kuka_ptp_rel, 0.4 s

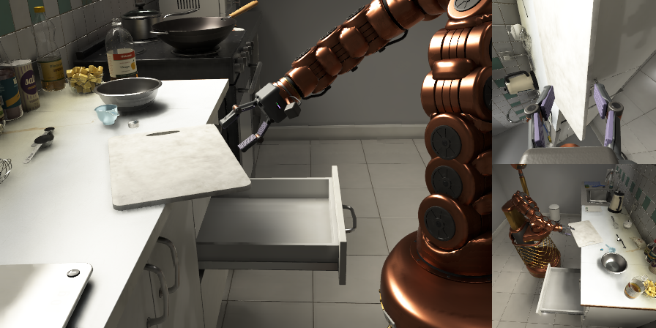R joints 49 4 22 31 26 12 -18, 484 -221 923, 77 34 -53, -49 -22 -85, 61. Torso joints 437. Camera 327 895 1336, 11 -91 -39, -99 -10 -5

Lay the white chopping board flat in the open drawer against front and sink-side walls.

PTP_REL {A1 6.67, A2 5.43, A3 10.95, A4 1.83, A5 3.07, A6 0.52, A7 -28.31}
GRIP(56.6)
